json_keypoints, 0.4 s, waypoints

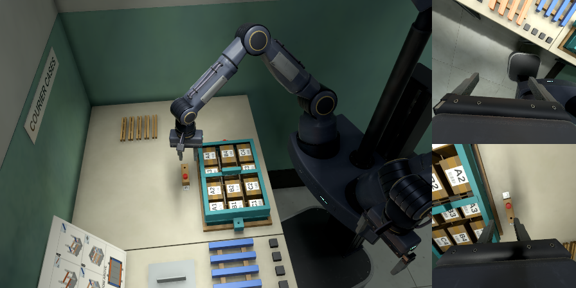R 534 -288 133, 0 1 -100, 88 -48 0, 42. L 288 333 311, 0 0 -100, 0 -100 0, 110. Base. Camera 820 522 1135, -30 -60 -74, -90 45 0
{"right": {"points": [533.9, -288.3, 253.1, 506.6, -272.9, 133.2, 561.3, -302.5, 133.1]}, "left": {"points": [288.5, 332.6, 430.7, 288.4, 267.7, 310.7, 288.4, 397.7, 310.8]}, "base": [0.0, 0.0, 0.000]}

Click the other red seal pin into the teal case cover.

{"right": {"points": [556.5, -281.5, 195.5, 527.0, -270.4, 75.6, 585.5, -291.7, 75.4]}, "left": {"points": [288.7, 332.4, 430.7, 288.6, 267.5, 310.6, 288.6, 397.5, 310.7]}, "base": [-0.1, -0.2, 0.000]}
